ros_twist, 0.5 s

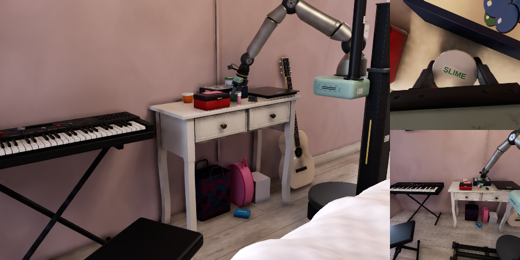R 526 386 800, 31 15 -94, 45 -89 0, 66. Base. Camera -1004 1714 1132, 80 -54 -26, -57 -82 -3

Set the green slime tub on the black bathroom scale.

twist: {linear: {x: 0.002, y: -0.151, z: 0.123}, angular: {x: -0.01, y: 0.01, z: -0.15}}
gripper: {position: 0.048}
cmd_vel: {linear: {x: 0.000, y: 0.000}, angular: {z: 0.000}}
